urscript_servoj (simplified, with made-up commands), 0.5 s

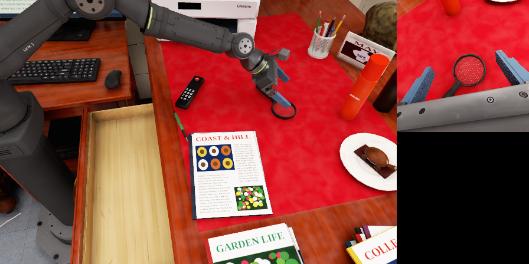R joints 3 68 45 145 -24 45, 907 -92 211, 69 -27 -67, -36 -93 0, 110. Camera 508 -690 838, 12 61 -78, 98 -20 -1
servoj([0.0450, 1.1862, 0.7939, 2.5286, -0.4214, 0.7871])
rq_move(0)

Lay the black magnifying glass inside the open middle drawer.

servoj([0.0529, 1.3026, 0.7232, 2.4724, -0.3792, 0.8439])
